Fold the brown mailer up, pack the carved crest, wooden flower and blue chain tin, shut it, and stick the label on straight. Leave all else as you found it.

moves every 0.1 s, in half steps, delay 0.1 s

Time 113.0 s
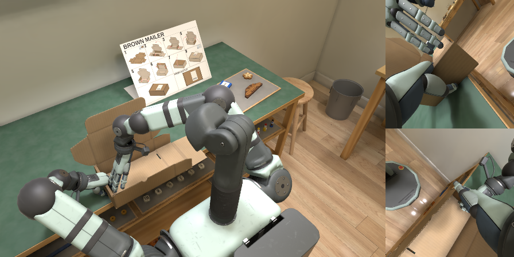C544 R456709412544588519427547451024t547587562i522621581m504626589r485621582e520633416 L427734411512599511420516442005t513465603i518449604m503447604r489447602e420646347

R500520500m500500499
R500512500m500504495
hold
hold
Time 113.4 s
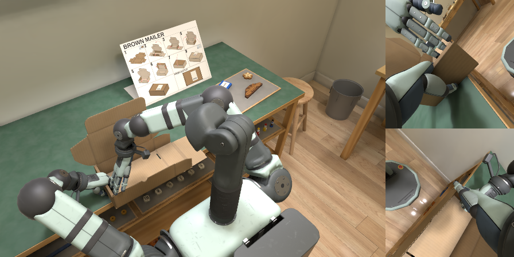C544 R456713412544588520426547451023t547587562i522621581m504625590r485621582e519635417 L427734411513599511420516442005t513465603i518449604m503447604r489447602e420646347

hold
hold
R500492500m500499500
R500482500m500503497
R498478500
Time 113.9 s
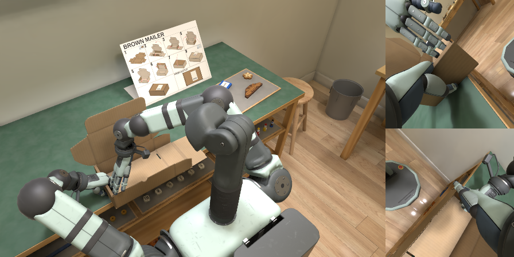C544 R456712412544588519427547451023t547587562i522621581m504625590r485621582e519634417 L427734411513599511420516442005t513465603i518449604m503447604r489447602e420646347

R498480500
R496490499m500500499
R493498497m500500499
R495506497
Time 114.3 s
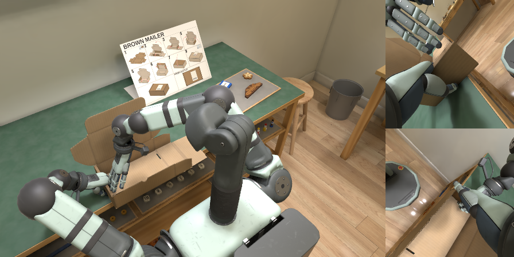C544 R455708412543588520426547451024t547587562i522621581m504627588r485621582e520633416 L427734411512599511420516442005t513465603i518449604m503447604r489447602e420646347

R498508498m500499500
R500508500m500503496
R500508502
R502510502
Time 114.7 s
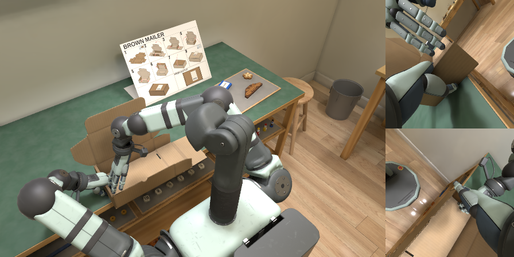C544 R455710411544588519426547451023t547587562i522621581m504625591r485621582e519634416 L427734411513599511420516442005t513465603i518449604m503447604r489447602e420646347

R502510502
R502510502m499503495
R502512502m499503495
R505514503m499503495
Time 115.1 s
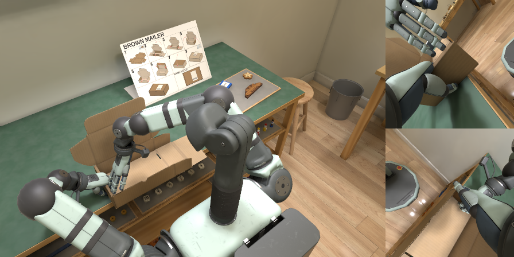C544 R455710412542589519426546451024t547587562i522621581m504627588r485621582e520634417 L427734411513599511420517442005t513465603i518449604m503447604r489447602e420646347

R505516503m499503495
Rm498502496
Rm497502496
Rm497501496
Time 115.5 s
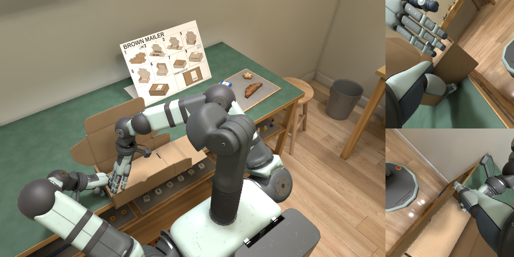C544 R456711412541589518425545451025t547587562i522621581m505629586r485621582e521634418 L427734411513599511420517442005t513465603i518449604m503447604r489447602e420647347

hold
R500512498m496499499 L501528496t502487494i499507498m500502499r501502499
Rm496501496 Lt501490497i499505499m500501500
R500514498m496500499 Lt501493497i499504499m500499500
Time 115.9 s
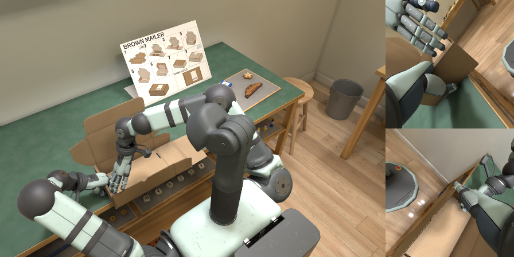C544 R456711412541589518425544451025t547587562i522621581m505629583r485621582e521634418 L427734411513598511421517442005t513465603i518448604m503447604r489447602e420647347

R500516500m496500500 Lt501495498i500503499r500501500
R500516500 Lt501496498i500502499
R500516500m495500502 Lt501497499
Li500501500
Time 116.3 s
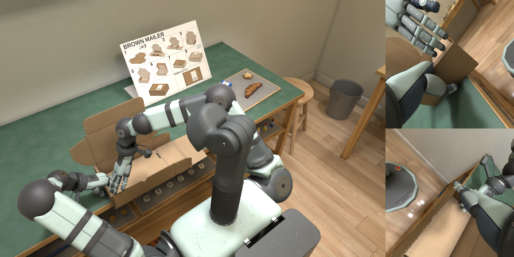C544 R456712412540590518425544451025t547587562i522621581m505629582r485621582e521634419 L427734411513598511421517442007t513466603i518448605m503446604r490446602e419647347

Rm495499503 Lt500498500
Lm500499501
hold
Rm494498503
Lm500501500
hold
Rm494499502 L498502500500500500500
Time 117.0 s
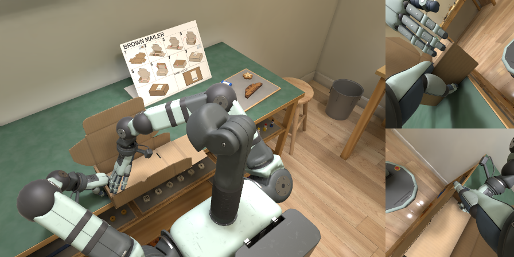C544 R456712412539590518424543450025t547587562i522621581m505630584r485621582e521634419 L427734411514598511421518442008t512466604i518447605m503445605r489446602e419647346

Rm494498503
hold
Rm494495506
Rm494493508
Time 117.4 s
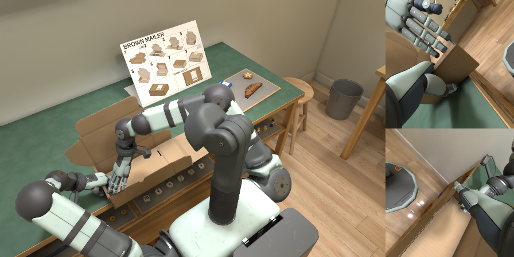C544 R455713412540590518425544450028t547587562i522621581m504634579r485621582e521635419 L426734411515598512421519442008t513466604i518447605m503446605r489445602e419647346

Rm495492509 L502498500500500500500
Rm495492510
Rm495489513
Rm495488514
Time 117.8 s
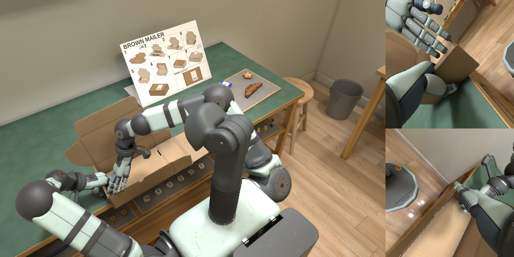C544 R455712412541590518426544450028t547587562i522621581m503635578r485621582e521634418 L426734411514598512421518442008t512467604i518447605m503446605r489445602e419647346

Rm496487515
R507508503m496486515 Lt500498500i500501500r500501500
R507502503m496485515 Lt500499500i500501500r500501500
R506496501m496487514 L502506500498500500500t500501500i500499500m500499500r500499500
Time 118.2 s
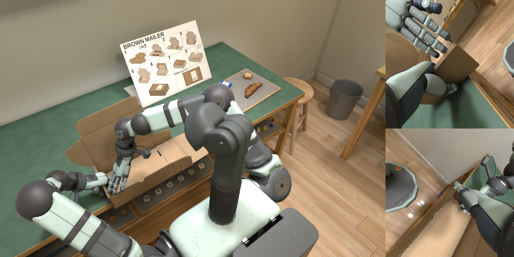C544 R455712412540590518425544450027t547587562i522621581m503633580r485621582e521634418 L427734411514598512421518442008t512467604i518447605m503446605r489445603e419647346

R504492501m496488513 L503514495496498503500
R502494502m497490510 L503516493494498503500t500501500i500498500m500498500r500498500
R500496500 L501510494t500501500m500498500r500498500
R495498497m503503497 L501508496t500502500i500497500m500498500r500497500
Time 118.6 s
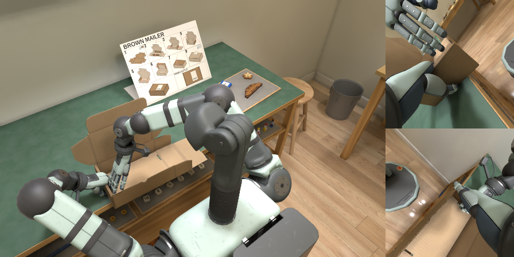C544 R455710412542589519426546451021t547587562i522621581m500621594r485621582e520634417 L427734411513599510421516441011t512468604i518446605m503445605r489444603e420646347

Rm504507493 L501508496i500499500m500499500
R502500498m504507493 Li500501500m500501500r500498500
Rm502506493 Li500502500m500502500
Rm501504496
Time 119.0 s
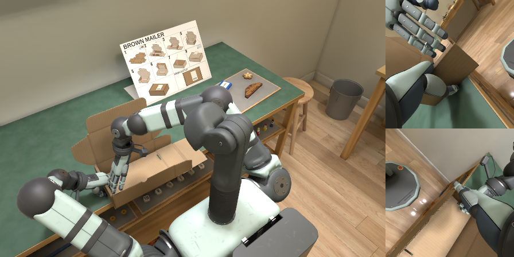C544 R455710412544588519426547451023t547587562i522621581m503625590r485621582e519634416 L427734411513599509421516441014t512470604i518444605m503443605r489441603e421645347

Rm500504496
Lm500501500r500500499
hold
Rm500504496 L504508497t501498500i500503500m500503500r500501499
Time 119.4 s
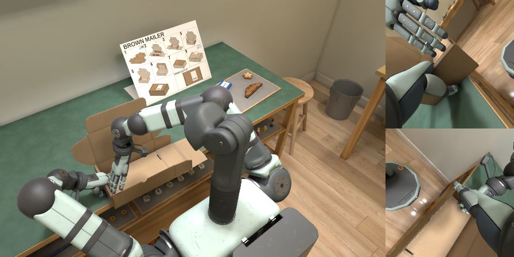C544 R455710412544588519427547452024t547587562i522621581m504627588r485621582e519634416 L427734411513599509421516441013t512470604i518446605m503445605r489441603e420645346

Lt501496500i500505500m500505500r500500501
Lm500505500r500499500
Rm500505493 Lt500496500i500501500m500500499
Lt500498499i500502499m500501499r500502500
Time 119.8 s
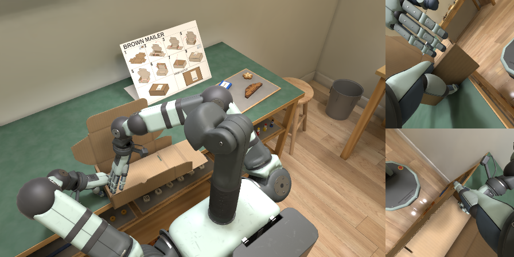C544 R455710412544588520427548452024t547587562i522621581m504627588r485621582e519634416 L427734411513599509421516441008t513468605i518449606m503447606r489441602e420646346

Rm500504494 Lt501494498i499504499m500502499r500501500
Lt501491496i499506498m500504499r500502500
Lr500502500
Rm500505493 Lt501491497i500506498m500504499
hold
Lt501491497r500501500
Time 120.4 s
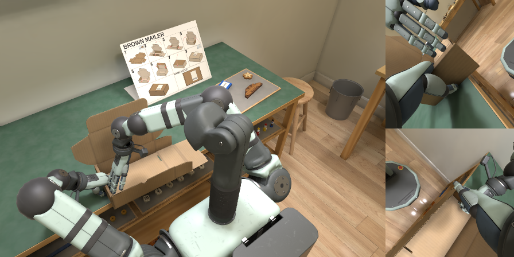C544 R455710412544588520427548452024t547587562i522621581m504627588r485621582e519634415 L427734411513599509421516441006t513467604i518450605m503448605r489444602e420646346

Rm500505492 Lr500501500
Rm500505492
Rm500505491
Rm500506491
Rm500506490
Rm500506490
Rm500506489
Rm500507488
R500496498m500507487 Lt502484494i499510497m501506498r500502499
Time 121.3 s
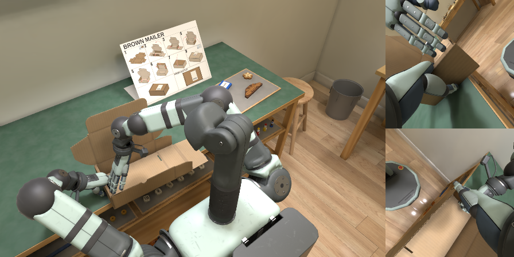C544 R455710412544588520427548452025t547587562i522621581m504628586r485621582e519634416 L427734411513599510421516441006t512467604i518450605m503448606r489444602e420646346

R500494500m500503495 Lt503474487i499516494m501509496r500504499
R502490500m500498504 Lt504470483i499518492m501510495
R502488502m500496507 Li499518492m500511495
R502490500m500497506
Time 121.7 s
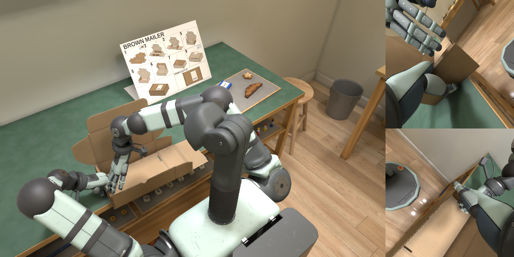C544 R454708412544588520427547451027t547587562i522621581m504633579r485621582e520633415 L427734411513599509421516441004t512466604i517450605m504449605r489446602e420646346

R500496498 L502512498
R497498496m500498504 L502514498i503519491r501503499
L502516500
L502518500
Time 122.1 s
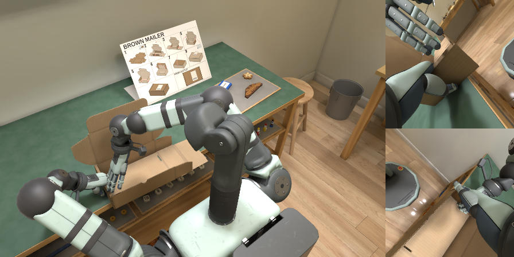C544 R454707411544588520426547451026t547587562i522621581m504630584r485621582e519633415 L427734411513599509420516442004t511466604i514450605m503449605r490447602e420646347

Rm500499501
hold
hold
Rm500499500
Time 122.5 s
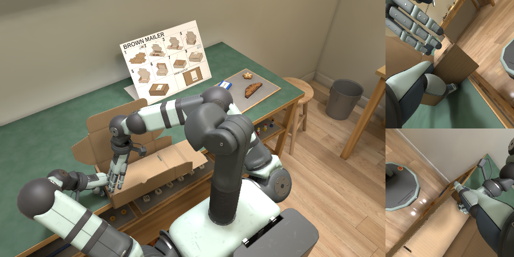C544 R454708411544588520426547451024t547587562i522621581m504627588r485621582e519633415 L427734411513599509420516442004t511466604i514451605m503449605r490447601e420646347

hold
R504498501m500499500
Rm500503496
Rm500504495 L502518498
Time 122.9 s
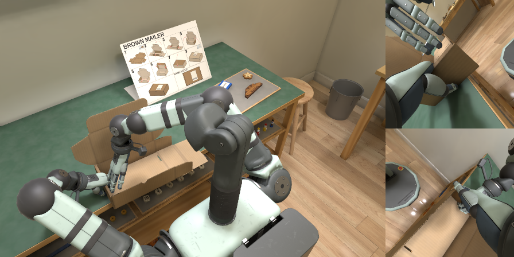C544 R454707411544588519426547451023t547587562i522621581m504624591r485621582e519633415 L427734411513599509420516442004t511466604i514451605m503449605r490447601e420646347

hold
R500500500
hold
R495502497m500503496
R489504492 L502520498
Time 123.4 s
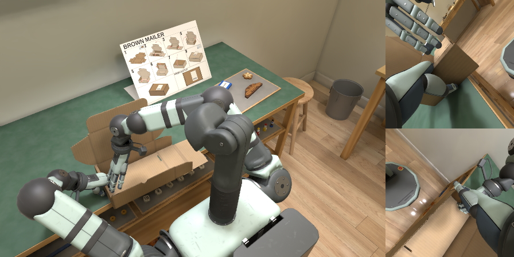C544 R454707411544588519426547451023t547587562i522621581m504626590r485621582e519633415 L427734411513599509420516442004t511466604i514451605m503449605r490447601e420646347

R491508493 L502522498
R498510498 L502524498
R503510504
R505508503
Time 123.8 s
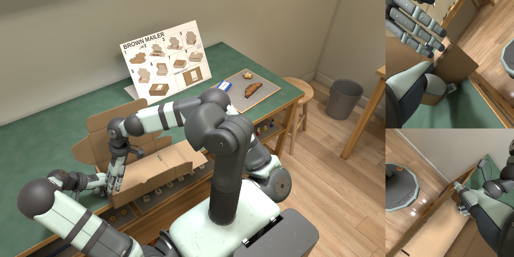C544 R453709410544588520426547451024t547587562i522621581m504626589r485621582e518634414 L427734411513599510420516442004t512466604i514451605m503449605r490447601e420646347

R505506503
R505506503
R505510503
R505512503m500502497
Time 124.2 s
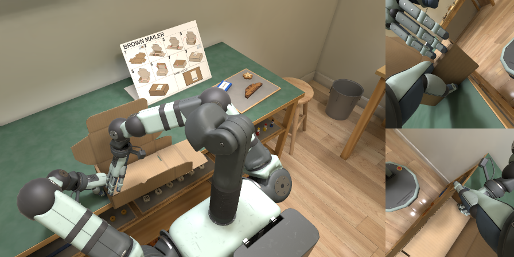C544 R453710410543588519426547451024t547587562i522621581m504627588r485621582e518635415 L427734411513599510420516442004t511466604i514451605m503449605r490447601e420646347

R505514503m499502497
R504516501
Rm499501498
Rm498500498
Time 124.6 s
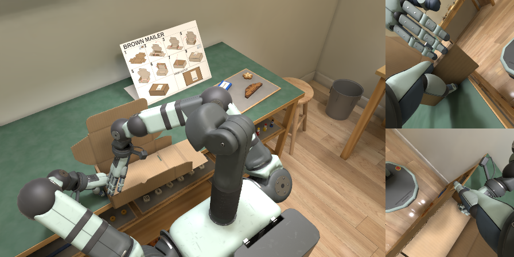C544 R453711411542589519425545451025t547587562i522621581m505630585r485621582e519635416 L427734411513599509420516442004t511466604i514451605m503449605r490447601e420646347

Rm498500498
Rm498500498
Rm498499499
R505504503m498500498
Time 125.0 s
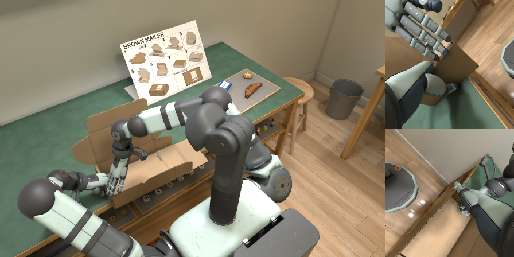C544 R453712410541589519425545451026t547587562i522621581m504631583r485622582e518635417 L427734411513599510420516442004t511466604i514451605m503449605r490447601e420646347

R505502503m499500498
R507500505m499500498
R509498505m499500498
R511498507m499500497
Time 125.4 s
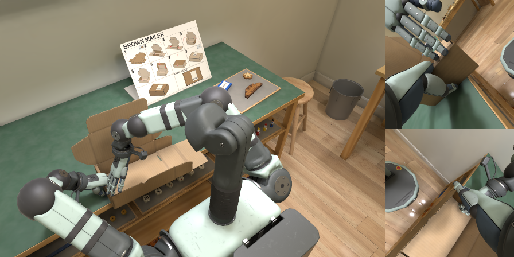C544 R454712411542589519426546451027t547587562i522621581m503632581r485622581e518635416 L427734411513599509420516442004t512466604i514451605m503449605r490447601e420646347

R511498507m499500497
R509502507m500500497
R505506503m500496502
R500506502m500497503
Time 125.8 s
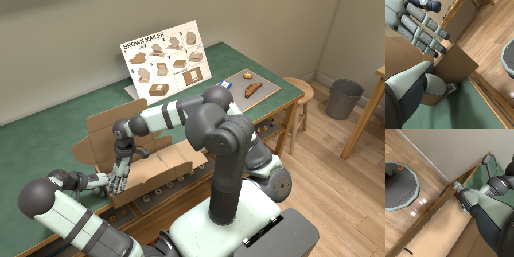C544 R456712412543588519426547451027t547587562i522621581m503634577r485622582e520634416 L427734411513599509420516442004t512466604i514451605m503449605r490447601e420646347

R500508502m500496505
Rm500497506
Rm500496507
Rm500495508
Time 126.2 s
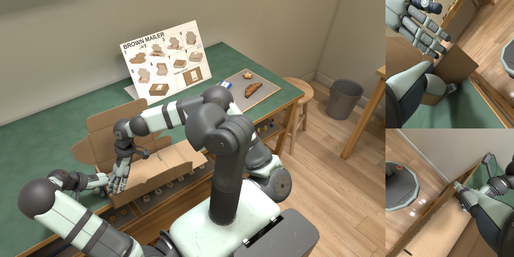C544 R455712412542589519426546451027t547587562i522621581m504633577r485622582e520634417 L427734411513599509420516442004t511466604i514451605m503449605r490447601e420646347

Rm500494508
Rm499494508
Rm499494509 L500500502500500500500
Rm499493509
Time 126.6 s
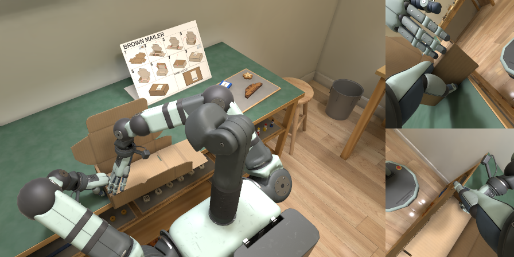C544 R455712412542589519426545451027t547587562i522621581m504633579r485622582e520634417 L427734411513599509420516442004t511466604i514451605m503449605r490447601e420646347

Rm499491511
Rm498492510
Rm498492510 L502498500500500500500
hold
Rm498493509
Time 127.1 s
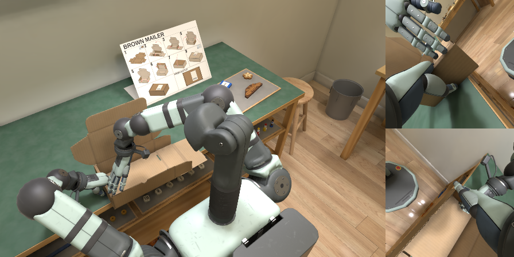C544 R455712412541589519425545451027t547587562i522621581m504632582r485622582e520634417 L427734411513599509420516442004t511466604i514450605m503449605r490447601e420646347

Rm498492510
Rm498490511
Lt503484494i502510497m501505498r500501500
Rm497490510 Lt501500500i500501500m500501500r500501500
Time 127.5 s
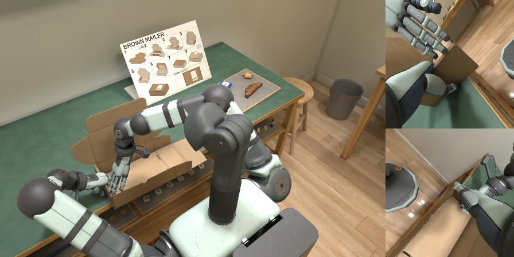C544 R455712412541589518425544451026t547587562i522621581m504631583r485622582e520634418 L427734411513599509420516442004t511466604i514450605m503449605r490447601e420646347

Lt500501500i500499500m500499500r500499500
Rm497490510
Lt500500499i499499499m500499499r500498500
Rm498490511 Lt500500499m500499499r500498500
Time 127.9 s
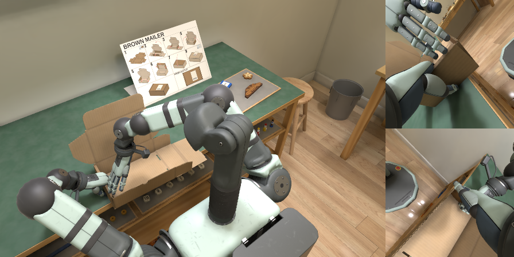C544 R455712412541589518425544450026t547587562i522621581m504631583r485622582e520634418 L427734411513599509420516442008t511469604i514449605m503448606r490446602e420646347

Rm498489511 Lt500502500i499497500m500497500r500497500
Lt500502500m500498500
L502508498496500499500m500499500
Rm498488511 L503518495491498495500i500501500m500501500
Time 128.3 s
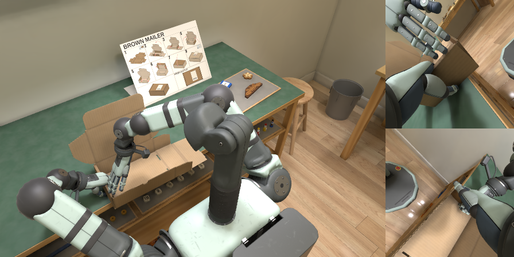C544 R454712412541590518425544450026t547587562i522621581m504630584r485622582e520634418 L427734411514599509420516442012t511470604i513446605m503445605r490443602e420646347

L505522493487498494500
Rm498489511 L505520491485498492500i500502500
R507512503m499488511 L503522492485498492500m500501500
R507514503 L503524493
